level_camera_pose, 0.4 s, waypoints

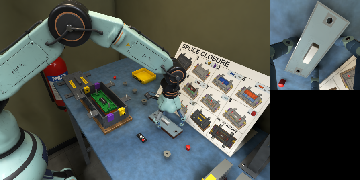R 123 566 525, 0 100 0, 80 0 60, 79, tips 0 -44 147, 41 24 147, -44 26 147. Base. Camera 581, -1 60 80, 100 2 0
R531641381500600500580500560079t500500500i500500500m500500500 B500500500

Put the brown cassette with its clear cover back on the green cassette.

R531642381499600500580500560060t500519496i490491498m508495500
